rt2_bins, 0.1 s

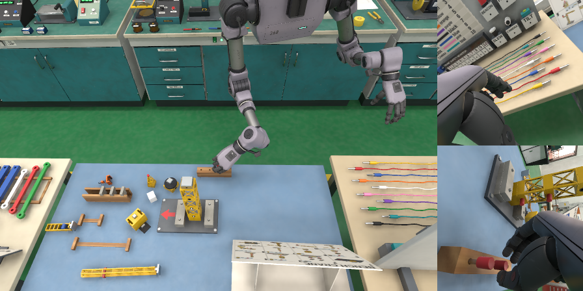R 368 -384 799, -44 -42 -79, 69 -72 -1, 20, tips 15 30 125, 22 65 125, 5 64 126, -11 40 66, -27 37 59. L 396 329 968, 0 0 -100, -100 0 0, 96, tips 15 12 123, 26 -105 124, 5 -106 125, -16 -106 122, -40 -102 103. Base. Camera 1028 -508 1802, -61 12 -79, 24 97 -4

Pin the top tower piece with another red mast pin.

0 128 128 127 128 128 128 225 128 130 128 128 126 128 128 126 128 128 128 128 128 128 128 128 128 128 128 128 128 0 128 128 128 128 128 128 128 128 128 128 128 128 128 128 128 128 128 128
